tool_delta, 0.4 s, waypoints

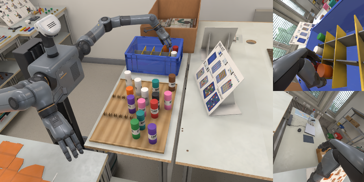R -303 667 532, 0 100 1, 63 1 -77, 96, tips 17 -13 122, 29 106 123, 6 107 125, -18 107 121. L 161 860 1593, 30 94 16, -52 2 85, 54, tips 17 -11 124, 27 -82 125, 6 -82 125, -13 -41 66. Camera 1895, -5 63 77, 100 8 0

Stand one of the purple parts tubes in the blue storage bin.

R499500500t500500500 L519448421499504495501t500500500i500499500m500500500r500500501
